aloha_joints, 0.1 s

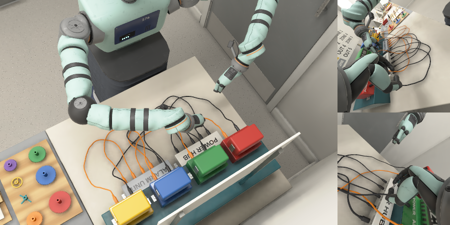R joints 95 43 -71 82 129 -69 -11, 540 3 143, 1 0 -100, 9 100 0, 7, tips 14 25 90, 15 53 92, 5 36 62. L joints 103 84 -89 116 136 -53 -15, 457 180 157, 0 -1 -100, -31 95 -1, 7, tips 15 -26 90, 15 -54 92, 5 -36 62. Torso joints 218. Base. Camera 850 -384 1290, -32 27 -91, 50 86 8
[1.796, 1.474, -1.561, 2.025, 2.371, -0.931, -0.265, 0.09, 0.015, -0.026, 0.090, 0.015, -0.054, 0.092, 0.005, -0.036, 0.062, 1.664, 0.752, -1.243, 1.437, 2.257, -1.206, -0.191, 0.09, 0.014, 0.025, 0.090, 0.015, 0.053, 0.092, 0.005, 0.036, 0.062, 0.218, 0.000, 0.000, 0.000]

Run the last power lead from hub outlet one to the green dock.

[1.796, 1.472, -1.561, 2.023, 2.370, -0.933, -0.264, 0.09, 0.014, -0.025, 0.090, 0.014, -0.054, 0.092, 0.005, -0.037, 0.062, 1.656, 0.893, -1.249, 1.699, 2.198, -1.142, -0.053, 0.08, 0.014, 0.025, 0.090, 0.015, 0.053, 0.092, 0.005, 0.036, 0.062, 0.218, 0.000, 0.000, 0.000]
